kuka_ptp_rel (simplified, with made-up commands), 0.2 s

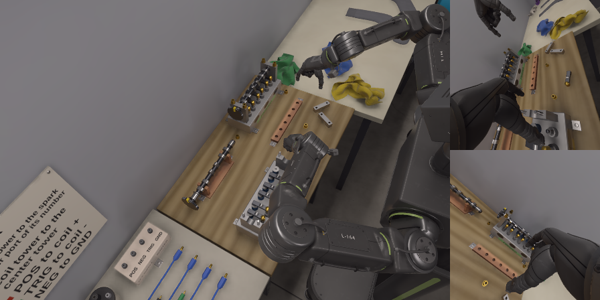R joints 139 67 -119 125 83 -75 62, 464 -259 271, -1 0 -100, 100 -9 -1, 49, tips 13 -3 105, 12 81 105, 6 36 62, -8 34 55, -18 32 50. L joints 119 29 -110 125 76 -47 49, 415 -22 181, 7 6 -100, -56 83 1, 53, tips 12 6 105, 13 -84 105, 5 -36 62, -8 -34 55, -18 -32 50. Torso joints 696. Base. Camera 275 560 1108, 33 -45 -83, -88 -46 -10

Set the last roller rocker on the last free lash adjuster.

R: GRIP(49.5)
L: PTP_REL {A1 -4.90, A2 -6.06, A3 0.83, A4 -6.29, A5 6.90, A6 5.45, A7 -16.23}
L: GRIP(52.8)
